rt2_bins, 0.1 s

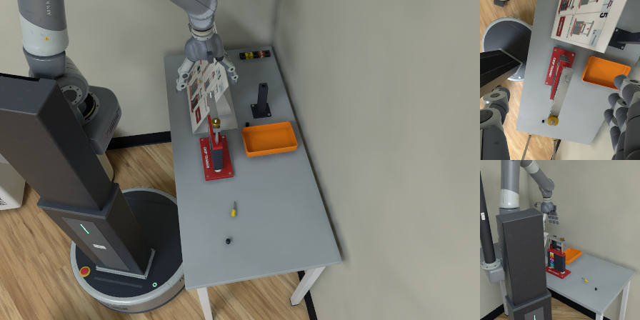R 278 -344 1125, 0 0 -100, 54 -84 0, 152, tips 0 -89 177, 30 88 179, 0 87 179, -30 86 179. Base. Camera -561 -576 1981, 54 7 -84, 17 -99 3

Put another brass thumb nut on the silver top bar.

0 143 139 122 129 128 158 0 128 128 128 128 128 128 128 128 128 128 128 128 128 128 128
